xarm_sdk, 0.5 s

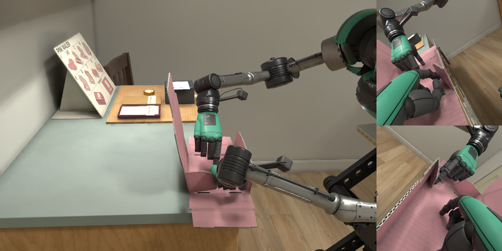R 509 -44 866, 0 1 -100, 0 100 1, 50, tips 14 2 124, 15 91 125, 6 43 72, -10 40 65, -22 39 59. L 467 123 857, -12 -25 -96, -2 97 -25, 0, tips 32 -78 95, 28 -110 121, 5 -40 64, -10 -38 59, -22 -37 55. Base. Camera 609 907 1347, -3 -93 -36, -100 3 1
right.set_servo_cartesian([508.6, -44.2, 866.2, 179.6, 0.1, 179.8])
right.set_gripper_position(447)
right.move_thumb(14.3, 1.6, 123.7)
right.move_index(14.6, 91.0, 125.3)
right.move_middle(6.0, 43.2, 72.5)
right.move_ring(-9.7, 40.0, 65.1)
right.move_little(-21.6, 38.9, 58.7)
left.set_servo_cartesian([466.9, 122.9, 856.7, -165.2, -6.8, 179.6])
left.set_gripper_position(0)
left.move_thumb(32.4, -78.1, 94.9)
left.move_index(28.0, -109.8, 121.4)
left.move_middle(5.3, -40.2, 63.9)
left.move_ring(-10.0, -37.5, 59.1)
left.move_little(-22.1, -37.2, 54.7)
base.move(0.0, 0.0, 0.0)

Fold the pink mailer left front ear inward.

right.set_servo_cartesian([507.9, -46.4, 851.3, 179.9, -0.4, 179.8])
right.set_gripper_position(416)
right.move_thumb(15.0, 4.0, 124.1)
right.move_index(14.9, 89.2, 125.7)
right.move_middle(6.0, 43.2, 71.8)
right.move_ring(-9.7, 40.0, 65.3)
right.move_little(-21.4, 39.0, 58.7)
left.set_servo_cartesian([468.5, 122.8, 855.5, -165.3, -6.9, 179.6])
left.move_thumb(32.4, -78.2, 94.8)
left.move_index(29.2, -111.0, 121.5)
left.move_middle(5.3, -40.2, 63.8)
left.move_ring(-9.9, -36.8, 59.5)
left.move_little(-22.1, -37.2, 55.1)
